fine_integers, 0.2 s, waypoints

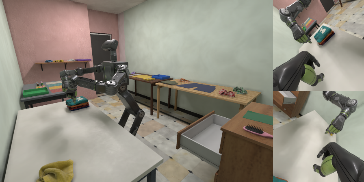R 477 -113 996, 10 0 -100, 1 100 0, 14, tips 15 27 124, 15 67 125, 6 44 74, -10 40 66, -21 39 59. L 476 111 996, 9 0 -100, 1 100 0, 14, tips 15 -26 124, 15 -67 125, 7 -44 74, -10 -40 66, -21 -39 60. Base. Camera 665 1278 1370, -56 -78 -27, -81 59 -2
47732,-11288,99578,108,30424,47,1360,1471,2673,12429,1484,6689,12513,630,4379,7437,-987,3987,6596,-2123,3894,5937,47639,11119,99579,149,30494,-13,1422,1535,-2629,12383,1530,-6700,12525,651,-4402,7381,-1010,-4044,6626,-2099,-3918,5991,0,0,0

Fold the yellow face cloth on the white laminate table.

47691,-11307,99595,90,30428,55,1392,1479,2651,12432,1463,6728,12513,621,4389,7468,-994,3995,6626,-2104,3891,5981,47600,11115,99599,146,30489,11,1426,1544,-2623,12385,1493,-6679,12527,644,-4392,7320,-972,-3978,6552,-2107,-3918,5954,1348,5992,-1
